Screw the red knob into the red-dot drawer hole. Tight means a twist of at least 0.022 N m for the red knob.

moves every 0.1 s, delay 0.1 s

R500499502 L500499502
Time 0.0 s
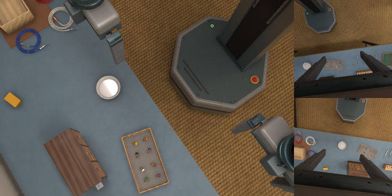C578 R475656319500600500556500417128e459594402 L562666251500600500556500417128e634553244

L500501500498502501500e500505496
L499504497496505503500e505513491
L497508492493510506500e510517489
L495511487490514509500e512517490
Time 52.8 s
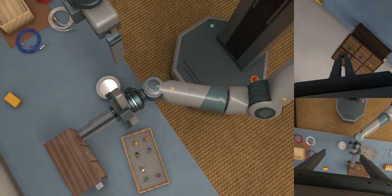C578 R475656319500600500556500417128e459594402 L449720266417500445544560433010e590711291

L501499500444500462500e491485476
L501499500442500461500
L501499500442500460500e490484476
L501499500442500460500
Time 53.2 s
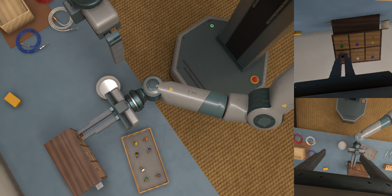C578 R475656319500600500556500417128e459594402 L449720266417500445554482418010e587706283

L501499500442500460500e488482478
L501499500442500461500
L501499500442500460500e487480480
L501499500443500460500
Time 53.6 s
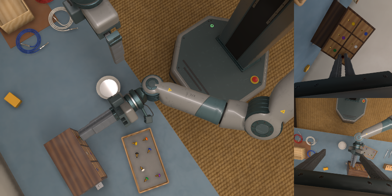C578 R475656319500600500556500417128e459594402 L449720266417500444529415456010e583700276

L501499500443500460500
L501499500442501461500e485479484
L502499500442501461500
L502499500442500460500e483476485
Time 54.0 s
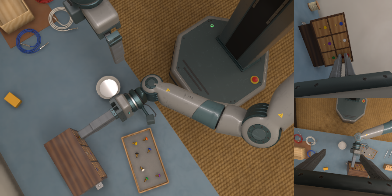C578 R475656319500600500556500417128e459594402 L449720266417500445485404523010e579693270

L502499500442500460500
L501499500442500461500
L501499500442500461500e481476490
L501498500442500461500
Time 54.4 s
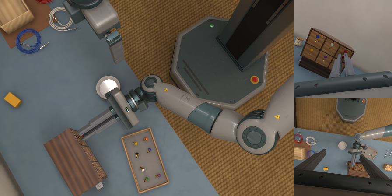C578 R475656319500600500556500417128e459594402 L449720266417500444450456575010e573686266

L501498500443500460500
L501498500443500460500e479474494
L501498500442500460500
L501498500442500461500
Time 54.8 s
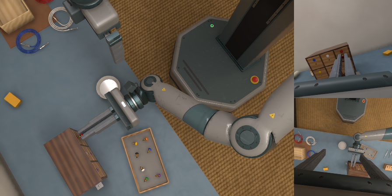C578 R475656319500600500556500417128e459594402 L449720266417500444448537577010e567677263

L501498500442501461500e477473499
L501498500444500461500
L501499500450500465500
L501499500459500471500
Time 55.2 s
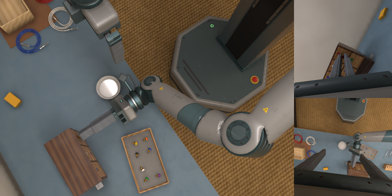C578 R475656319500600500556500417128e459594402 L449720266417500445479593531010e559668263

L502499500473500482500
hold
hold
hold
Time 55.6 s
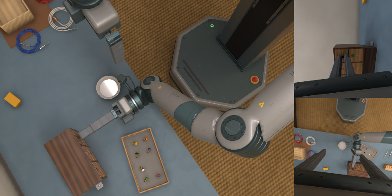C578 R475656319500600500556500417128e459594402 L449720266417499445494599508010e557665264

hold
L501499500507500504510
L501499500515500510500
L501498500528500519500e509512499
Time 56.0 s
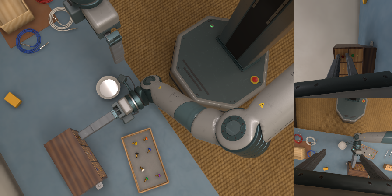C578 R475656319500600500556500417128e459594402 L449720266417500445488598518020e558666263

L501499501539500527500
L501498501548500533500
L501498501553500537500e520525502
L501498500556500539500
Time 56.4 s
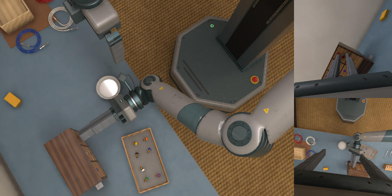C578 R475656319500600500556500417128e459594402 L449720266417501444456561566020e563673263

L501499501557500540500
L502499500557500540500e519526507
L502499500557500541500
L501498500557500541500
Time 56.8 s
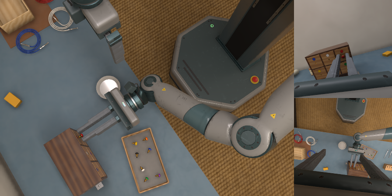C578 R475656319500600500556500417128e459594402 L449720266417500444445483582020e571681264

L501499501557500540500e515524511
L501499500557500540500
L501499501557500540500
L501499501557500540500e513521514
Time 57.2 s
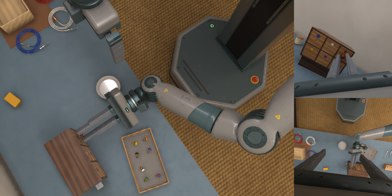C578 R475656319500600500556500417128e459594402 L449720266417500444465421551020e577690268

L501498501557500540500
L501498500558500540500
L502499501558500540500e512519518
L502499501558500540500
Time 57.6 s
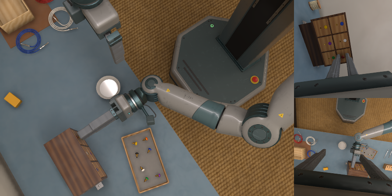C578 R475656319500600500556500417128e459594402 L449720266417501445509401486020e582697273

L502499501557500540500
L501499500557500540500e508517520
L501499500558500540500
L501498500558500540500e506515520
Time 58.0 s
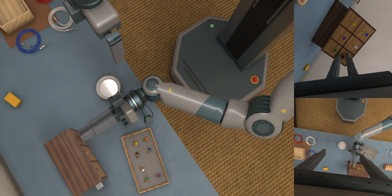C578 R475656319500600500556500417128e459594402 L449720266417500445546446430020e586703280

L501499501558500540500
L501499501558500540500e505514522
L501499501557500540500
L502499500557500539500
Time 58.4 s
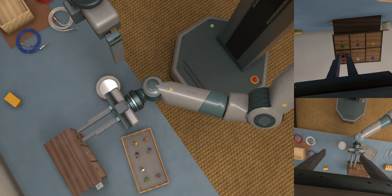C578 R475656319500600500556500417128e459594402 L449720266416500445551536422020e589709287

L502499500556500539500e503511523
L502498500551500535500
L501498500542500529500
L501499500527500518500
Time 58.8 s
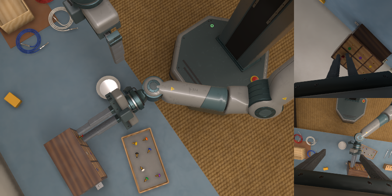C578 R475656319500600500556500417128e459594402 L449720266416500445529585456020e590712295

hold
L501499501
hold
hold
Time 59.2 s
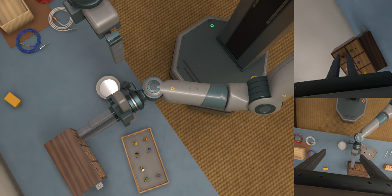C578 R475656319500600500556500417128e459594402 L449720266416500445523591466020e590713297

L501499500493500496480
L501499500486500491500
L501499500473500482500e495493486
L501499500461500474500
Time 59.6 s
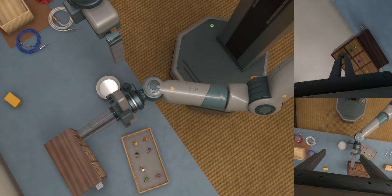C578 R475656319500600500556500417128e459594402 L449720266416500445531583453010e590712295

L501499500451500467500e493488477
L501499500446500463500
L501498500443500461500e491486476
L501498500443500461500
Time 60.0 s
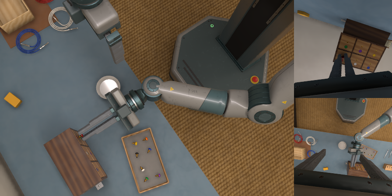C578 R475656319500600500556500417128e459594402 L449720266417501445555513417010e589709287

L501498500442500461500e490483476
L501498500442500461500
L501498500442500460500
L501498500442500460500e487481480
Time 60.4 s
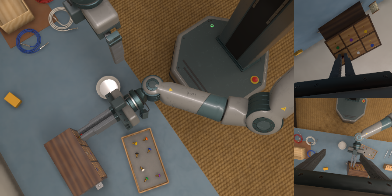C578 R475656319500600500556500417128e459594402 L449720266417501444546444431010e586703280

L501499500442500461500
L501499500442501461500e486479480
L501499500442501461500
L501499500442500460500
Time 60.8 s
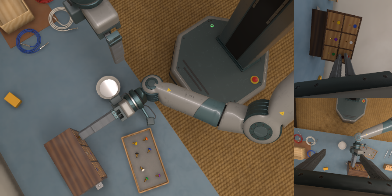C578 R475656319500600500556500417128e459594402 L449720266417500445502400497010e582697273

L501499500442500460500e484479485
L501499500442500460500
L501499500442500460500e482476486
L501499500443500461500
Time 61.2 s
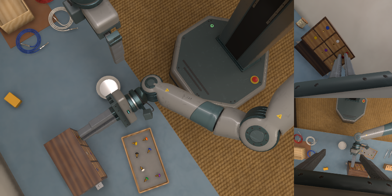C578 R475656319500600500556500417128e459594402 L449720266417500444464424553010e576690268

L501499500443500461500
L501499500443500460500e481476491
L501499500442500460500
L501499500442500460500e478473493
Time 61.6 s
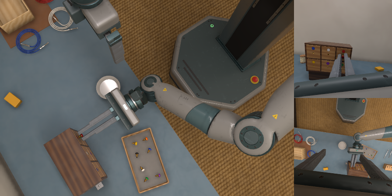C578 R475656319500600500556500417128e459594402 L449720266417500444444506583010e570682265

L501499500442500460500
L501499500443500460500
L501499500443500460500e477473499
L501499500444500461500
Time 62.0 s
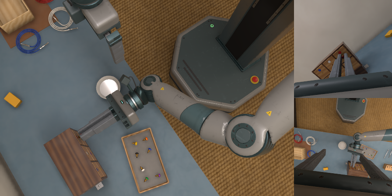C578 R475656319500600500556500417128e460594402 L449720266417500444461571558010e563673263

L502499500450500465500
L502499500458501471500
L502499500473500482500
L502499500487500491500
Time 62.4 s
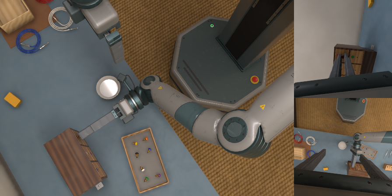C578 R475656319500600500556500417128e460594402 L449720266417499445493599510010e557666263

hold
hold
hold
L501499500500500500500
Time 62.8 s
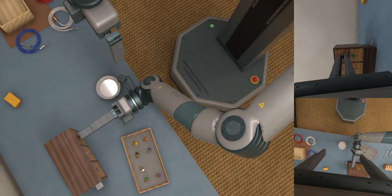C578 R475656319500600500556500417128e459594402 L449720266416500445495600508010e557665264

hold
hold
hold
L501499500500500500500
